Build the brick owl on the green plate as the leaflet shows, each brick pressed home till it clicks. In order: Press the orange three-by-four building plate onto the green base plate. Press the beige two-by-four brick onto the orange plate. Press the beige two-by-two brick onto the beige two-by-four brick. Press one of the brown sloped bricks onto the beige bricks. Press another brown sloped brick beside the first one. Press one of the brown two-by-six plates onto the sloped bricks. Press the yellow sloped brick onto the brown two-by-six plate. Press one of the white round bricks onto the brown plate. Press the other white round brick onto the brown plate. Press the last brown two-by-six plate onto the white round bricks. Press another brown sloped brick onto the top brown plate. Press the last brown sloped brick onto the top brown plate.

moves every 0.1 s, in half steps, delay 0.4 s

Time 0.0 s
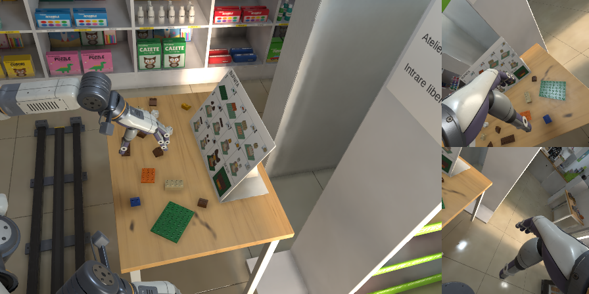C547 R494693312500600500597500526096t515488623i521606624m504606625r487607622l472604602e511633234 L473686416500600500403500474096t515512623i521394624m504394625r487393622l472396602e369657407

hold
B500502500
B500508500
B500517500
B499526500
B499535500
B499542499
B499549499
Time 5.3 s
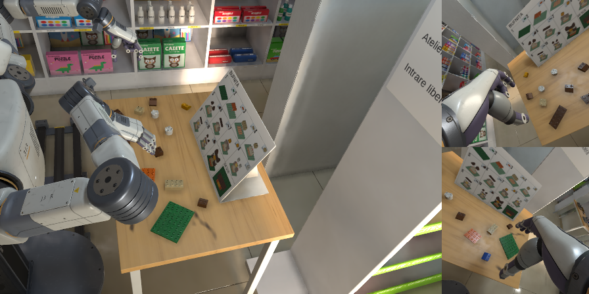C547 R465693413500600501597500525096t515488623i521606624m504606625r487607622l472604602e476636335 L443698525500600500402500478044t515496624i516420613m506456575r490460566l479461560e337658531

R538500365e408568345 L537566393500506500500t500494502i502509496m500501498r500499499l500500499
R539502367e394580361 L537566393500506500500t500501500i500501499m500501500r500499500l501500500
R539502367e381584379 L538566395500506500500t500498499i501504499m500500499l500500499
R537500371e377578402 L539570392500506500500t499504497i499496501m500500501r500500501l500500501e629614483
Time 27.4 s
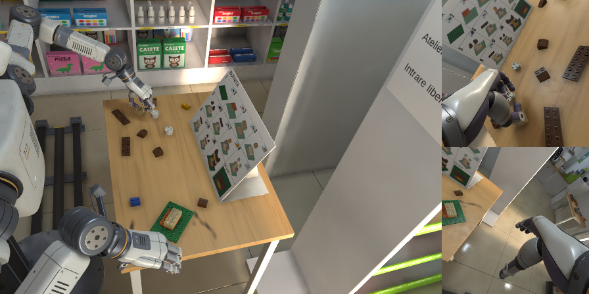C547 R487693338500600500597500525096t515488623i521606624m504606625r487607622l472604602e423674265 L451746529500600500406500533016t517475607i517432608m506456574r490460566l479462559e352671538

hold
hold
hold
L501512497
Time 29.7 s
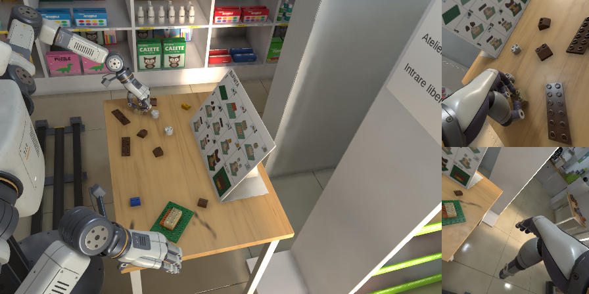C547 R487693338500600500597500525096t515488623i521606624m504606625r487607622l472604602e423674265 L449756534500600500405500533008t517470606i518437607m506456573r490460565l479461559e353673539

L525466431500502500500t501493497i501508497m500500497r500500497l500500498
L534470401t500496498i500505498m500500497r500500497l500500498
L542474386500502500500t500497498i500504498m500500497l500499498
L546480379500502500500m500500497r500499498l500499498
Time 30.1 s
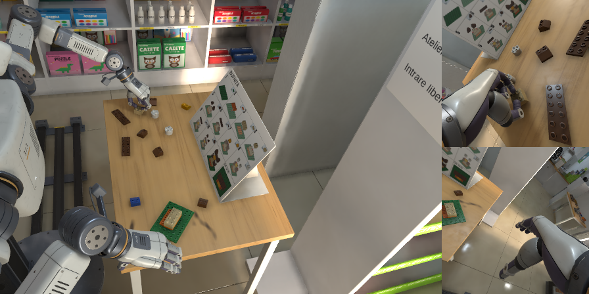C547 R487693338500600500597500525096t515488623i521606624m504606625r487607622l472604602e423674265 L450752532500600500405500533008t518470606i519438608m506456570r490460562l479460556e353672539

L545482378498504501500m500500497l500499498e562560506
L546486375t500496498i501505497m500499498r500499499e580564502
L546486375499502498500m500499498r499499499l500499499e591568493
L546490375499502498500i501506497l500499499e603570485
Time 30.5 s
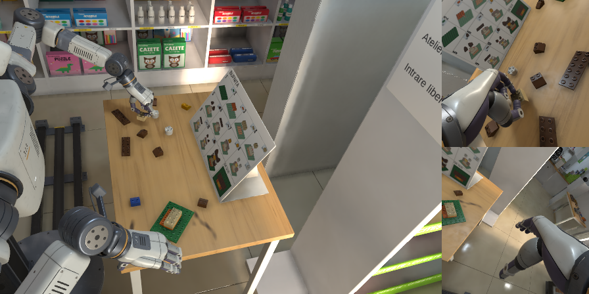C547 R487693338500600500597500525096t515488623i521606624m504606625r487607622l472604602e423674265 L458746508500600501406500534008t518469606i518438608m506456565r490460558l479460553e359679540

L546490375500502500500r500499499
L546492375500504500500t500495497r500499499
L544492376
L545494378500502500500r500499499
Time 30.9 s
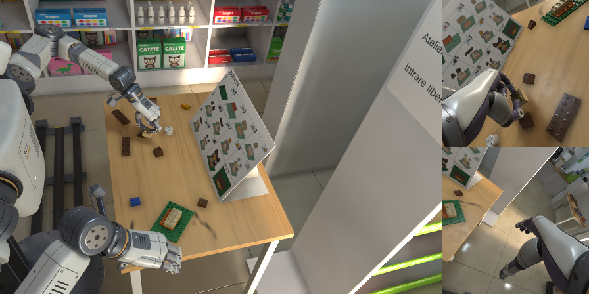C547 R487693338500600500597500525096t515488623i521606624m504606625r487607622l472604602e423674265 L468743482500600500407500536008t518469607i518438608m506455563r490459557l478459551e378693539

L545494378500502500500
L546496375500504500500i501507496e616532420
L544496376e607522415
L545498373499504498500t500494497
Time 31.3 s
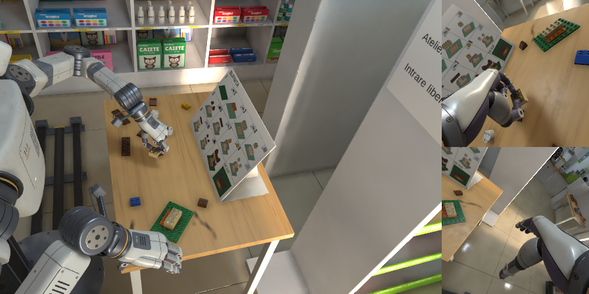C547 R487693338500600500597500525096t515488623i521606624m504606625r487607622l472604602e423674265 L477742456500600500407500538008t518469606i518438608m506455563r490458556l478458551e403707529

L543500379t500493497i501508496
L540502389500502500500
L535504403500502500500t501492496i502509495
L530506419t501490495i502511495
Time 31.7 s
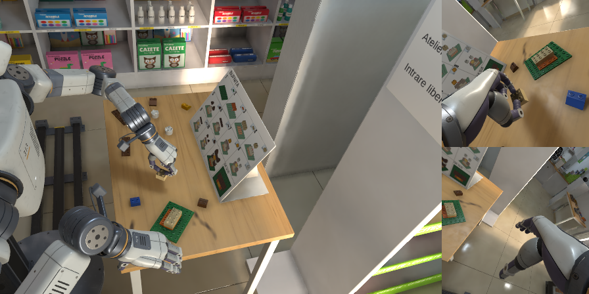C547 R487693338500600500597500525096t515488623i521606624m504606625r487607622l472604602e423674265 L486741433500600500408500540008t518469606i518438608m506455563r490457556l478458551e426713511

L522510439
L511516465
L504518487
L501512497
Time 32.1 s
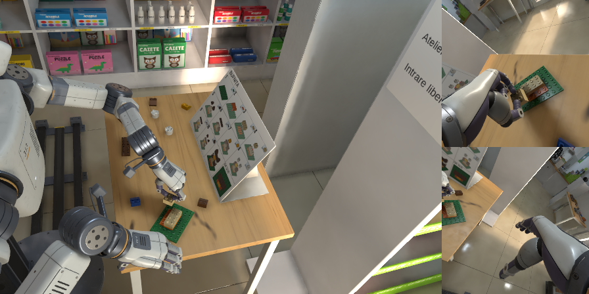C547 R487693338500600500597500525096t515488623i521606624m504606625r487607622l472604602e423674265 L495742409500600500409500541008t518469607i518438608m506455563r490457556l478458551e439715493

hold
hold
hold
L499502503503504496500
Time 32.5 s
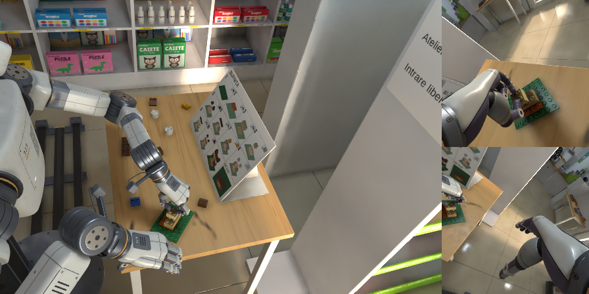C547 R487693338500600500597500525096t515488623i521606624m504606625r487607622l472604602e423674265 L496745404500600500409500541008t518469607i518438608m506455563r490457556l478458551e440716488

L499504503504506495500
L499506503
L500508500
L500508500
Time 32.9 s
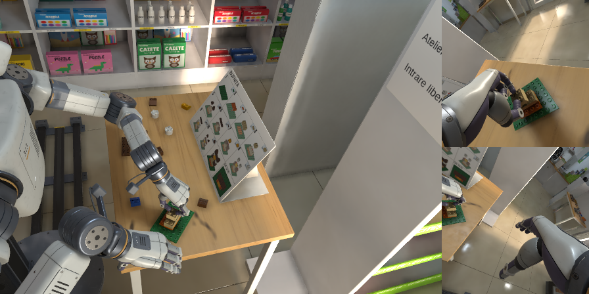C547 R487693338500600500597500525096t515488623i521606624m504606625r487607622l472604602e423674265 L496745405501600501410501543008t518469607i518438608m506455563r490457556l478458551e440716489

L500506500
L500504500
L500504500
hold
